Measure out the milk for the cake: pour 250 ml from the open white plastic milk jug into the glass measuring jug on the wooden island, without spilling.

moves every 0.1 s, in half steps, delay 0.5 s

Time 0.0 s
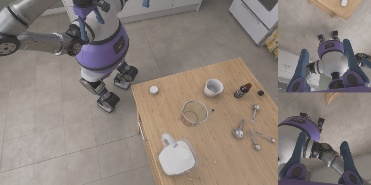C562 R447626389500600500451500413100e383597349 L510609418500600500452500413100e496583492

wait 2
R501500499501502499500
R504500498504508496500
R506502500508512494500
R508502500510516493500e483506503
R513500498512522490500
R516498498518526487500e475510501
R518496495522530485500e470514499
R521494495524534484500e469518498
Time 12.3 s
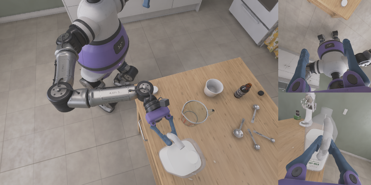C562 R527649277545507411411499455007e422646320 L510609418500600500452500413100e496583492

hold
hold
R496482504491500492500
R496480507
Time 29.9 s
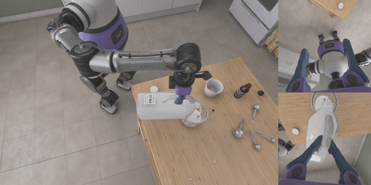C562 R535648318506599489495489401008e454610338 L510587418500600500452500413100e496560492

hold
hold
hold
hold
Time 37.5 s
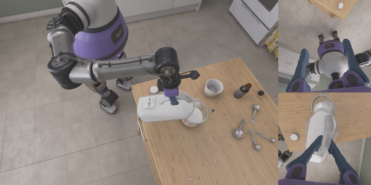C562 R532650318527596488492490401008e438612327 L510587418500600500452500413100e496560492

R493486504500500503500
R487484505499500499500
R482478505498502493500
R477476503500504489500
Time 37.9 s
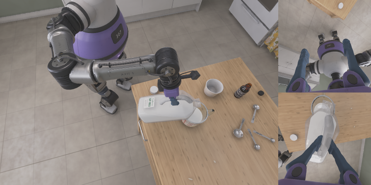C562 R532650318528595488492490401008e438612327 L510587418500600500452500413100e496560492

R473476502500506483500e440504484
R473478502498510479500e430508483
R472478501498512476500e429508485
R473478499498514476500e433512486
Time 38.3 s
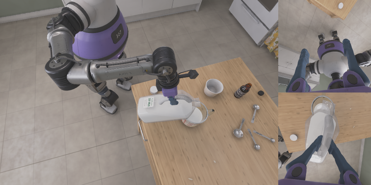C562 R531650318531594487492489401008e436612326 L510587418500600500452500413100e496560492

R474482495497514475500e439518489
R479484493495516473500e442518492
R481484491492516473500e448516494
R484484490492516473500e452516496
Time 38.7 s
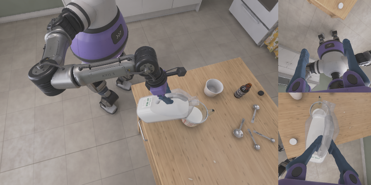C562 R526647318547587483483490402008e424615322 L510587418500600500452500412100e496560492

R484486488492518473500e459518497
R487486485489518473500e466516498
R490486482487518471500e472520498
R494488480486520468500e477520498
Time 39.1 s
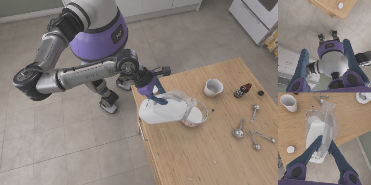C562 R522645316563573473470492405008e410619319 L510587418500600500452500413100e496560492

R495488479485520469500e486520498
R497486475484520471500e499518499
R498488470482520472500e504514498
R499490469482520475500e513514498
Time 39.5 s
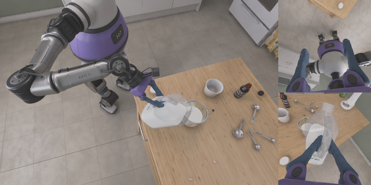C562 R519644312572556459455492411008e402623319 L510587418500600500452500413100e496561492

R502488466482522478500e524514498
R506488462482524478500e532512498
R510490454480524478500e542516499
R514492450478524479500e547512500
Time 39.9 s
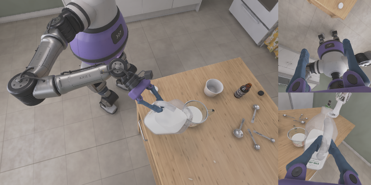C562 R519644306574534442440495420007e400627318 L510587418500600500452500413100e496560492

R518494443480528481500
R523496439483528483500
R524508443486524489500
R521520451490520493500
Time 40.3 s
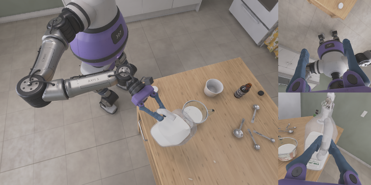C562 R520644297567514427427497432007e405630318 L510587418500600500452500413100e496560492

R512530473493512496500
R500532494e518516504
R496528504e509516503
R494516503e511514503
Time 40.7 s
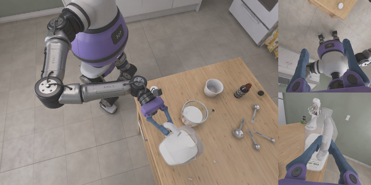C562 R526646284552498414414498448007e417634318 L510587418500600500452500413100e496561492

R496512502e511510503
R497512503e511512503
R497506506e504510501
R496504507e504512501
